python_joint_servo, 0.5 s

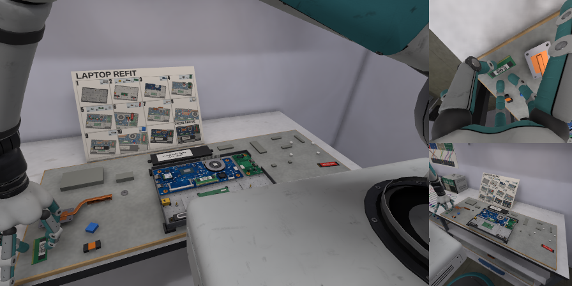R joints -54 59 83 0 37 132, 411 489 39, 0 0 -100, 20 -98 0, 32, tips 0 -24 147, 113 -37 129, 14 19 147, -14 19 146, -111 -36 131. Torso joints 778. Base. Camera -2 248 501, 81 -27 -52, -29 -96 5
arm.servo_j([-0.946, 1.038, 1.454, 0.003, 0.649, 2.311])
arm.gripper.move(0.032)
arm.move_thumb(0.000, -0.024, 0.147)
arm.move_index(0.113, -0.037, 0.129)
arm.move_middle(0.014, 0.019, 0.147)
arm.move_ring(-0.014, 0.019, 0.146)
arm.move_little(-0.111, -0.036, 0.131)
torso.move(0.778)
base.move(0.000, 0.000, 0.000)

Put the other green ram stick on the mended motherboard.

arm.servo_j([-0.946, 1.072, 1.436, 0.004, 0.635, 2.304])
arm.move_thumb(0.000, -0.024, 0.146)
arm.move_little(-0.113, -0.037, 0.129)
